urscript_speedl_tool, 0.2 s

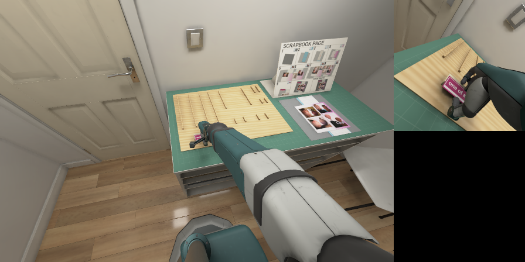R 30 556 352, -1 100 3, -19 -3 98, 24, tips 16 20 107, 17 74 106, 6 43 74. Base. Head 77 55. Camera 576, 0 82 57, 100 0 0

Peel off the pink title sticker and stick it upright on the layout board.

speedl(in_tool([0.000, 0.000, 0.000, 0.00, 0.00, 0.00]), a=5)
rq_move(199)
set_thumb([0.005, 0.021, 0.000])
set_index([0.003, -0.022, 0.005])
set_middle([0.000, 0.000, 0.000])
set_base([0.000, 0.000, 0.00])
set_head([0.00, 0.00])
